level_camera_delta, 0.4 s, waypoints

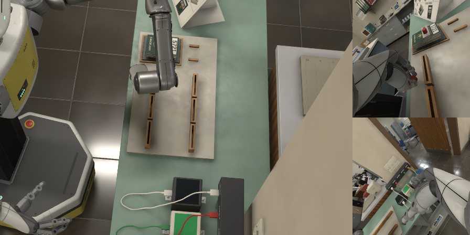R -235 1426 465, 69 37 63, 57 26 -78, 104, tips 9 -10 133, 25 112 135, 7 113 135, -11 113 131. L -8 1745 1036, 0 100 0, 28 0 -96, 9, tips 16 -36 134, 26 -61 136, 7 -62 135, -11 -43 65. Base. Camera 1799, 6 89 46, 100 -7 0

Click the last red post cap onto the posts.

R500499502500500500500 L532463579500500499491t501488496i498507498m500504498r500499496 B500499499
